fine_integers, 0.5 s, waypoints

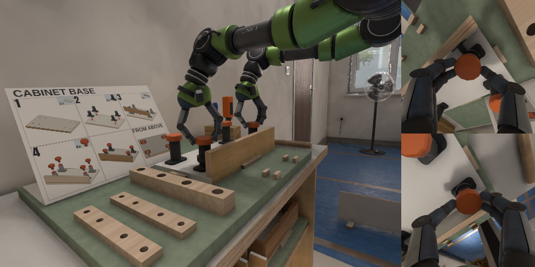R 668 -139 955, -9 -13 -99, -50 -85 15, 41, tips 0 -29 145, 12 29 146, -12 30 147. L 668 151 954, -11 -10 -99, 70 69 -15, 41, tips 0 30 145, 12 -30 147, -12 -27 147. Base. Camera 287 613 1077, 63 -75 -18, -77 -64 -6
66808,-13911,95472,28902,-7869,-768,4088,0,-2869,14495,1152,2882,14639,-1151,2977,14654,66782,15067,95440,-11845,-28326,2118,4097,0,2955,14469,1151,-2958,14660,-1152,-2746,14662,0,0,0

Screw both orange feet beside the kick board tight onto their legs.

67001,-13984,95366,24471,-17788,-1225,2614,0,-1285,14065,1151,1642,14376,-1151,1666,14373,66923,15033,95348,-20875,-22127,1525,2624,0,1406,14108,1151,-1566,14345,-1151,-1462,14360,5,2,1
